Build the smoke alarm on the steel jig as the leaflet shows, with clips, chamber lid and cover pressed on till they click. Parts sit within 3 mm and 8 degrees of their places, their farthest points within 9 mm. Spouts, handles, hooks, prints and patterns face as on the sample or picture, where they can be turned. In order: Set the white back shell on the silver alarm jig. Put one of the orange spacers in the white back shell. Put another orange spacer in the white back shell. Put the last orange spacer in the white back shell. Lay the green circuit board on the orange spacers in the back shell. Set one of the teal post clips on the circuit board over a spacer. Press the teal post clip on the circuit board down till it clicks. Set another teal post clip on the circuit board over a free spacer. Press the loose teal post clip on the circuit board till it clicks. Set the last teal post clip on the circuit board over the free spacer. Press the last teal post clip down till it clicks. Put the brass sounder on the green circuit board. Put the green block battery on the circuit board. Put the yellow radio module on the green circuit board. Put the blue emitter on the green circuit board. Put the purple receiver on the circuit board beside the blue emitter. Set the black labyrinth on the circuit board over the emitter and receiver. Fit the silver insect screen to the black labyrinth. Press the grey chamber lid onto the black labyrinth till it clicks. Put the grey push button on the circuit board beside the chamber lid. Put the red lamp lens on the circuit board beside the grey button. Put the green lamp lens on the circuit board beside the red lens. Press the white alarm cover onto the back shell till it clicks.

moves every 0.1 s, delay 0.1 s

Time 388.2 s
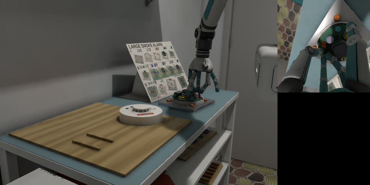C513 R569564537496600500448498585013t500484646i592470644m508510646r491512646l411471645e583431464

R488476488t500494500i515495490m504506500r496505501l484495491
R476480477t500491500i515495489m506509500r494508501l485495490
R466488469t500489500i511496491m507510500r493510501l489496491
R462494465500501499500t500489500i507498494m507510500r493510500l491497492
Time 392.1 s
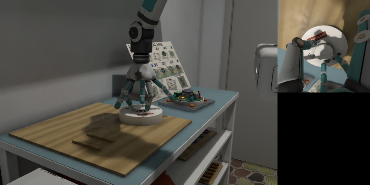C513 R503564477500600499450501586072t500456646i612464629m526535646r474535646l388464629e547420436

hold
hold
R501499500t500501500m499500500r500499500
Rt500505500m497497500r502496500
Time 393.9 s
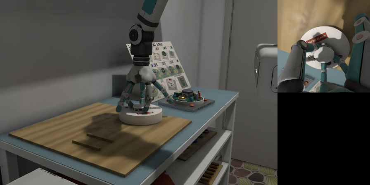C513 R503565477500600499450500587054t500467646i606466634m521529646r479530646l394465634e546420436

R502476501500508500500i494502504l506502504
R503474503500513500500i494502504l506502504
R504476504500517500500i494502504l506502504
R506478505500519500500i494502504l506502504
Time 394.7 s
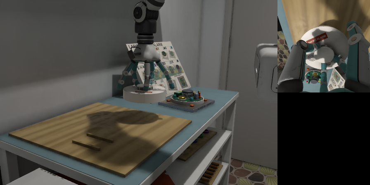C513 R507546481500600500492500600054t500467646i592470643m521529646r479529646l407470644e556411430

R514487514500518500500
R515489515500519499500
R516491516500519500500
R516494516500519500500
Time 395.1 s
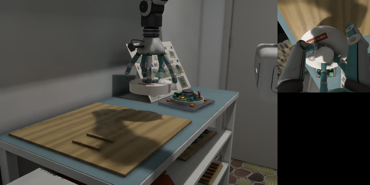C513 R512541488500600500520500598054t500467646i590471645m521529646r479529646l410471645e560409431

R516495516500519500500
R516497516500518500500
R517498517501518500500
R517499517501519499500
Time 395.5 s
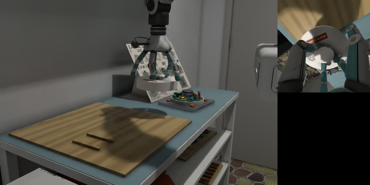C513 R519540495500600499546501589054t500467646i589471645m521529646r479529646l410471645e563409433

R517499517500519499500
R516499516500518500500
R516499516500518500500
R517499516501519500500
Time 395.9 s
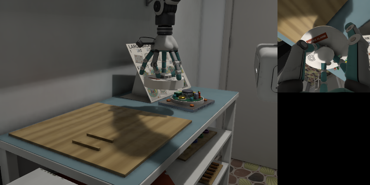C513 R526540502500600500569500573054t500467646i589471645m521529646r479529646l410471645e565410437

R517499516501519500500
R517499516500519500500
R516499517500519500500
R516498517500518500500
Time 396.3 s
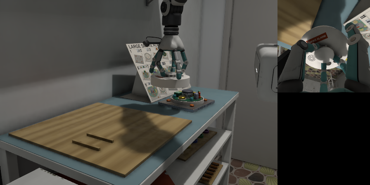C513 R533540510500600500587500550054t500467646i589471645m521529646r479529646l410471645e568411440

R517499516500518500500
R516499516501519500500
R516499516501519500500
R516499516500518500500
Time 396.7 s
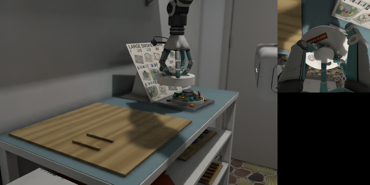C513 R540540517500600500597500524054t500467646i589471645m521529646r479529646l410471645e571413444

R517500516500519500500
R516501516500519500500
R516502515501518500500
R516503515501518500500
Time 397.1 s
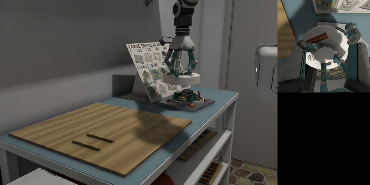C513 R546541525500600499600500496054t500467646i589471645m521529646r479529646l410471645e573416448

R516504515500519500500
R515507515500519500500t500520491m487485492r513484492
R515510513500519500500
R512514510501518499500
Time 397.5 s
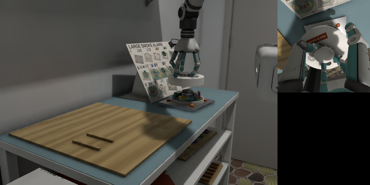C513 R553544532500600500595500468054t500467646i589471645m521530646r479529646l410471645e575420453

R509517508501517499500
R505522504500510500500
R502524501
R501521498
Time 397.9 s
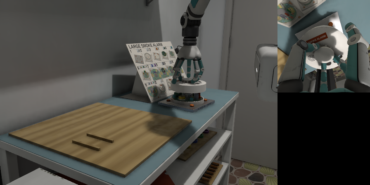C513 R556553535500600499587499450054t500467646i589471645m521530646r479529646l410471645e576425458

R500513498501500500500
R500505498
hold
hold
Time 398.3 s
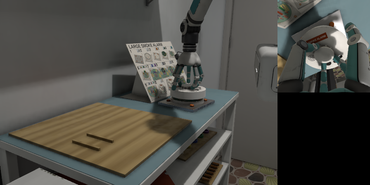C513 R556558535500600500586500450054t500467646i589471645m521530646r479529646l410471645e575429461

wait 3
R500498498
R500498497
hold
hold
R501498499
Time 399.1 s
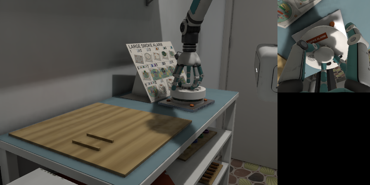C513 R556558535500600500587500450054t500467646i589471645m521530646r479529646l410471645e575428460

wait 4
R500501499
R500504499
R500506499
R500507499
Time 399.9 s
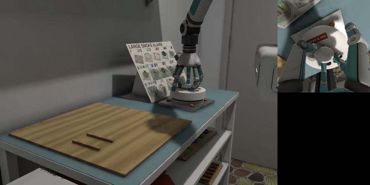C513 R556560535500600500587500450054t500467646i589471645m521530646r479529646l410471645e575429461

R500505499
R500503499
hold
hold
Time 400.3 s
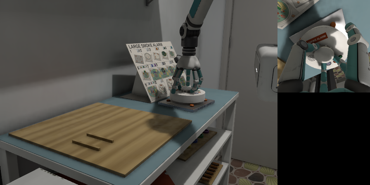C513 R555562535500600500587500450054t500467646i589471645m521530646r479529646l410471645e575431462

hold
R501501499
R501503499t500519492r514484492
R501505498
R501507498
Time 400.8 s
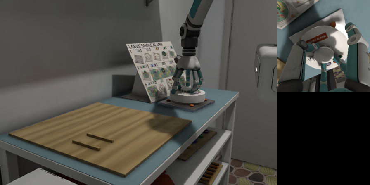C513 R555562535500600500587500450054t500467646i589471645m521530646r479529646l410471645e575431462

R501509498
R501511499499500500500
R501513499t500521490m490485493r511484493
R501513498
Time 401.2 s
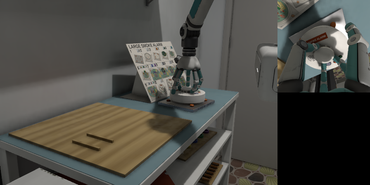C513 R555563535500600500587500450054t500467646i589471645m521529646r479529646l410471645e575432463

R501513498500500500500
hold
hold
hold
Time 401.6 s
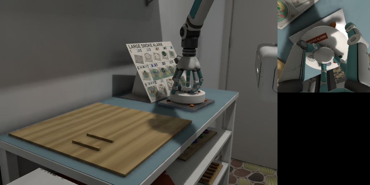C513 R555563535500600500587500450054t500468645i589471645m521530645r479530645l410471645e575432463

R501508498
R501504498
R501501498
R501498498t500516494m492488496r509487496
Rt500505498m497496499r503496499
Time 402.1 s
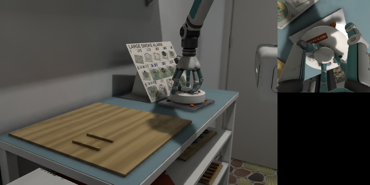C513 R555563535500600499587500450054t500468645i589471645m521530645r479530646l410471645e575432462

Rt500499500m499500500r500500499
Rm500501500
Rr500501499
R500499499t500500499m500501500r500501500
Rt500498499m501502499r498503500
Rt500496499m503504499r497504500
Rt500496500r498503500
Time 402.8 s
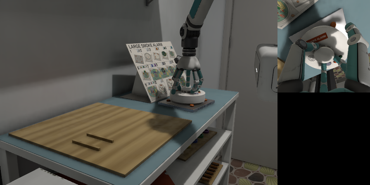C513 R555563535500600499587500450059t500465645i589471645m522532646r477532646l410471645e575431462

Rt500496501i507498497m502502501l493498497
R501498499t500496501i513496493r500500501l487496493
R501493499i513496492l487496492
R501487499i513496491r500500501l485495489
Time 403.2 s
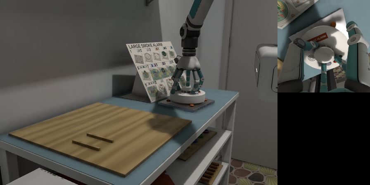C513 R555563535500600499587500450068t500460646i595469643m525535646r475535646l405469642e575431462

R501477497i512496491
R502468494i510497492r499500500l491497493
R504462485t500499501i506498495l495498496
R507462474
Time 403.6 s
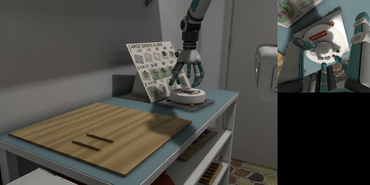C513 R556554534500600500587500450069t500458646i610464632m525535646r475535647l390464632e576426458

R509468464i502499498
R511476460
R510485463l499500499
R508490470
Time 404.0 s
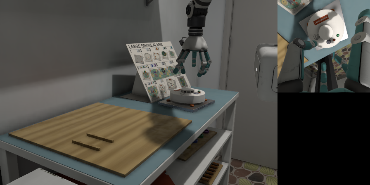C513 R559540521500600500587500450070t500457647i613464630m525535646r475535647l388463630e579412445

R506494479
R504496487
R502498494l498499498
hold
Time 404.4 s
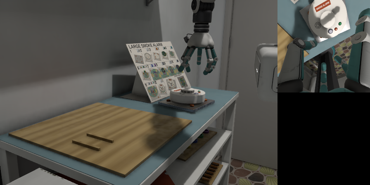C513 R562537511500600500587500450070t500457647i613463629m525535646r475535647l389464631e581406438

hold
Rl499500499
hold
R500500500
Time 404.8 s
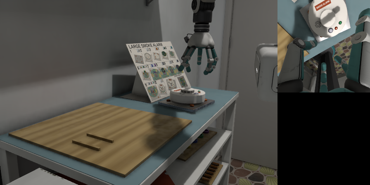C513 R562537511500600500587500450070t500457647i613463629m525535646r475535647l388463630e581406438

hold
Rl498499498
hold
hold
Rl499500499
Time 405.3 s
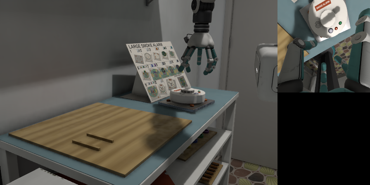C513 R562538511500600500587500450070t500457647i613463629m525535646r475535647l388463630e581407438

hold
hold
hold
hold
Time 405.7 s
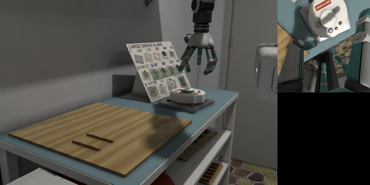C513 R562538511500600500587500450070t500457647i613463629m525535646r475535647l387463629e581407438

hold
hold
hold
hold
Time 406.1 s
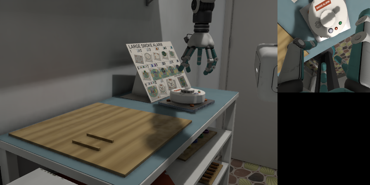C513 R562538511500600500587500450070t500457647i613463629m525535646r475535647l387463629e581407438

done
